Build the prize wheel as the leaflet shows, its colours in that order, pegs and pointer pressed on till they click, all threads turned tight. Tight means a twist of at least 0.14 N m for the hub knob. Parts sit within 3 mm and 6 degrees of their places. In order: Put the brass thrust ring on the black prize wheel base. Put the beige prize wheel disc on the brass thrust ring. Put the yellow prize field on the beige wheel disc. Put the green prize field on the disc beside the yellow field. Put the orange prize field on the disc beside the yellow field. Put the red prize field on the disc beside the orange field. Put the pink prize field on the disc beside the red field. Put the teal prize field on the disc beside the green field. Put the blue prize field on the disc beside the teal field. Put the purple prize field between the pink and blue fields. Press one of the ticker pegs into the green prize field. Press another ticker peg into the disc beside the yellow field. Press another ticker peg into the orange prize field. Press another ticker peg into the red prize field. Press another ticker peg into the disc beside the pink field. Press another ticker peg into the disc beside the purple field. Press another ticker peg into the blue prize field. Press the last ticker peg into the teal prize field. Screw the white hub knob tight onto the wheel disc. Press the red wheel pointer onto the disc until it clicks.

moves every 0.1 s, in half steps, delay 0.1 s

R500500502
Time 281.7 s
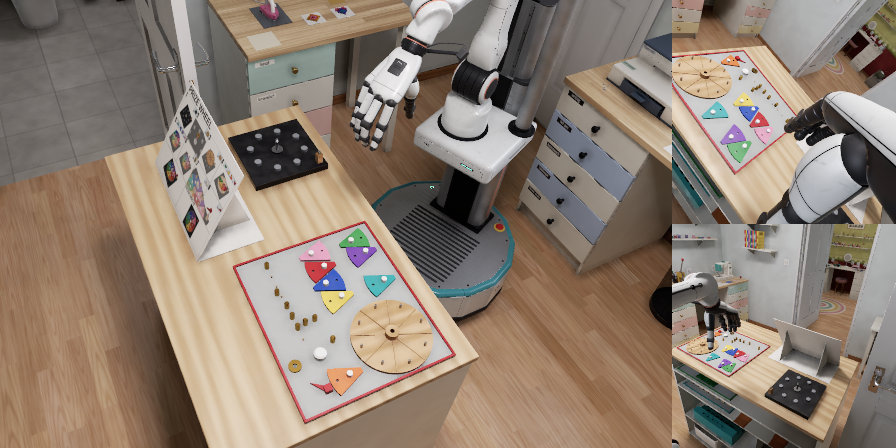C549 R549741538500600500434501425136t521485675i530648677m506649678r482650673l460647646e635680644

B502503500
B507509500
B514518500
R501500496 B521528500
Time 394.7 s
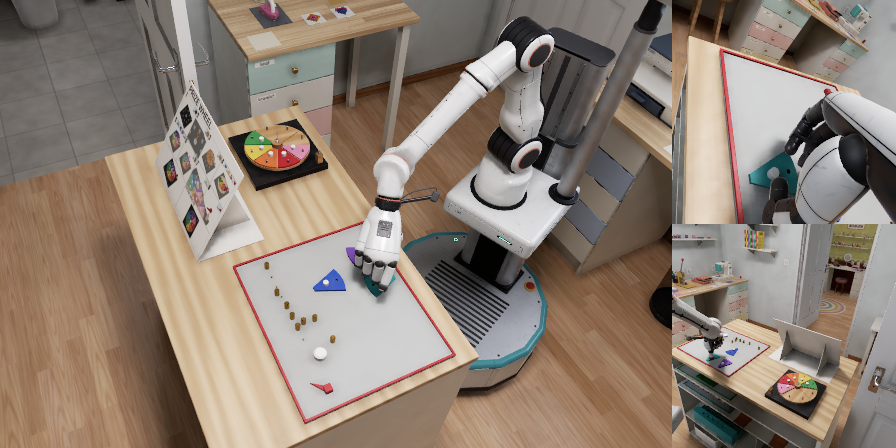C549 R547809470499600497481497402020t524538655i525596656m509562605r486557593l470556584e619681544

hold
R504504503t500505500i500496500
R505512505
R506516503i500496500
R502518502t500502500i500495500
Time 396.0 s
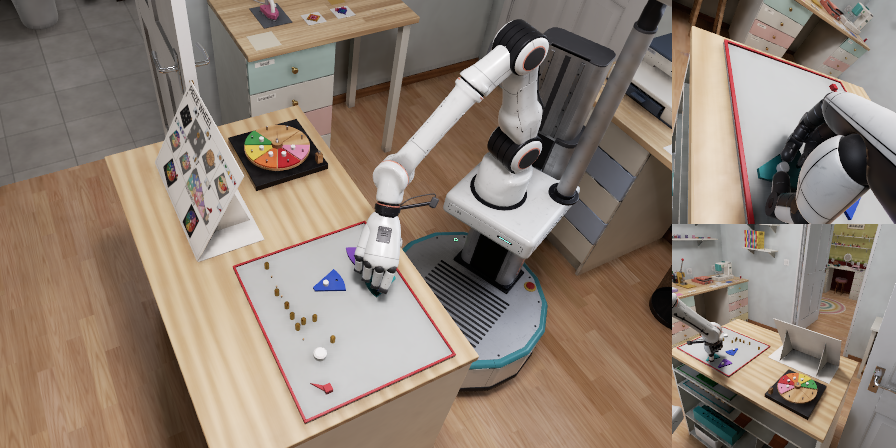C549 R548815471499600497481497402005t524546654i526583656m509562605r486557593l470556584e616682543

Rt500504500i500501500
Rt500501499i500499499
Rt501504498i501495498m500500497r500501497l500500497
Rt501508496i501490496m500500495r500500496l501500496
Ri502490495r500500496l501501496
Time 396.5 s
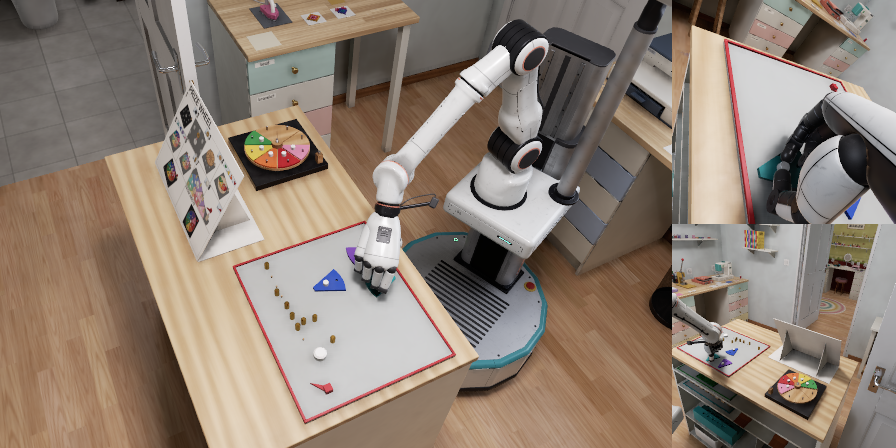C549 R548815471499600497481497402000t524549654i526580655m509562602r486557591l470556582e616682543

Rt501510496i502490496m500500495r500500496l501501496
Rm500500496r500501496l501501497
Rm500500496r500501496l501501497
Rm500500496r500501496l500501497
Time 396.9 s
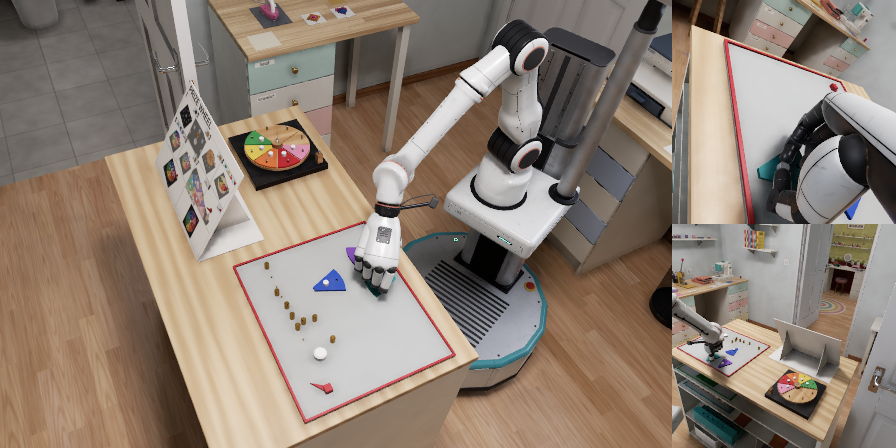C549 R548815471499600497481497402000t525550654i527580656m509562597r486557587l470557578e616682543

Rm500500496r500501496l500501497
Rm500500496r500501496l500501497
Rm500500496r500501497l500501497
R502498502
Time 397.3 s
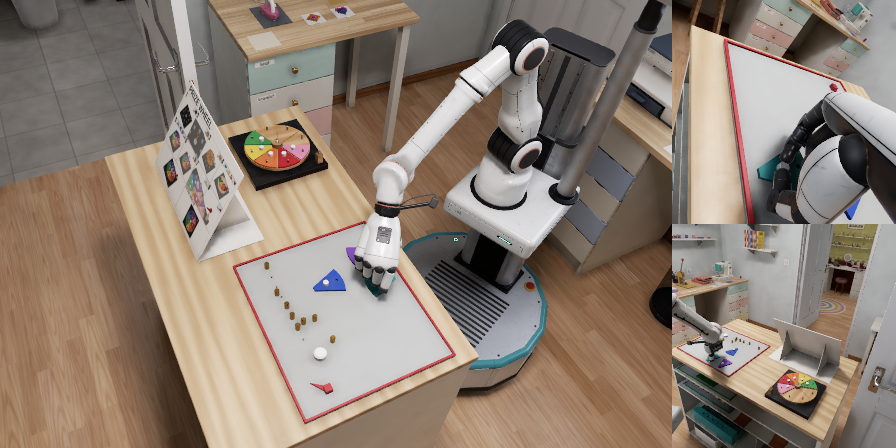C549 R548815471499600497481497402000t525550654i527580656m509562593r486558582l469558574e616682543

R502492502m500501497r499502498l500501498
R502480500
R500468500
R499456504500508500500
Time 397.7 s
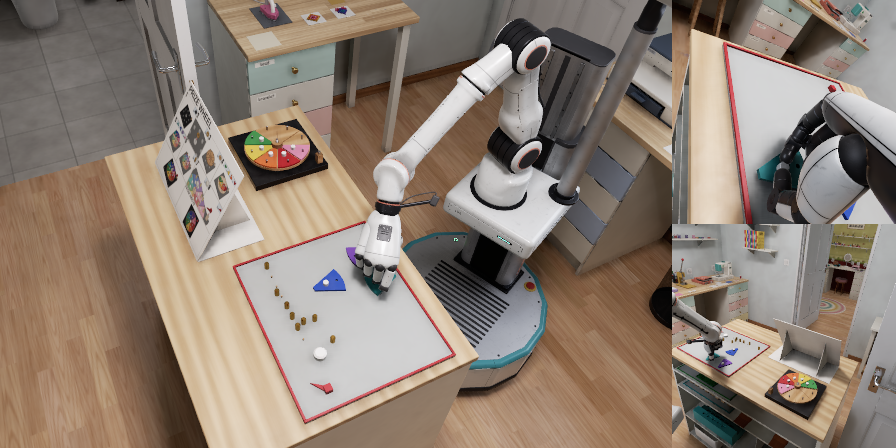C549 R548812471499600497481497402000t524550654i527580656m509563589r485560580l469560572e617682543

R496448511500516500500
R482440531500522500500
R468438555500526500500
R454452575500528500500
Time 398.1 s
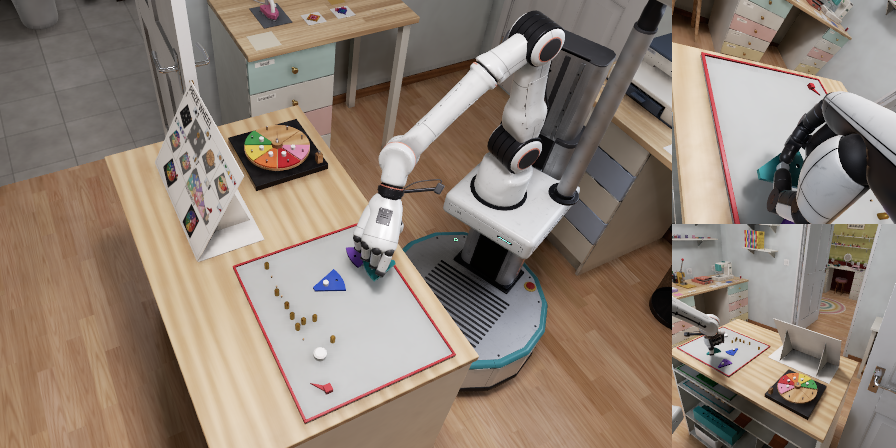C549 R545801475499600497468497405000t524550654i527580656m509563589r485560580l469560572e626679548

R446470588500530500500
R443486594502530498500
R443496596502528498500
R440500597504528501500
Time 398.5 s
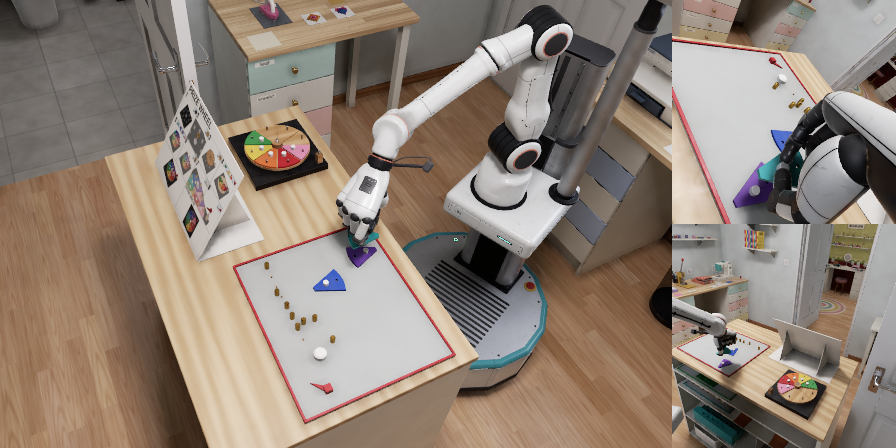C549 R534795494499600496447496415000t524550654i527580656m509563589r485560580l469560572e632678553

R441500595504528501500
R440500597504530501500
R440502597502530500500
R440502597502530502500
